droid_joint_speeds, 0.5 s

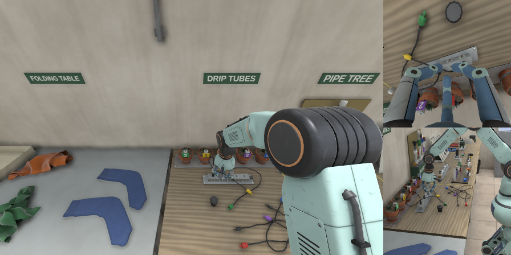R joints -7 28 99 -8 41 -25, 513 48 943, 8 -7 -99, 79 61 2, 23, tips 0 -19 147, 16 10 147, -17 10 147. Torso joints 282. Base. Camera 60 210 1550, 82 0 -58, 0 -100 0

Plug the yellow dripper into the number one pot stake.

[0.14, -0.02, 0.05, -0.27, 0.18, -0.56, 0.84, 0.000, 0.000, 0.000, 0.000, 0.000, 0.000, 0.000, 0.000, 0.000, 0.000, 0.000, 0.000, 0.000]
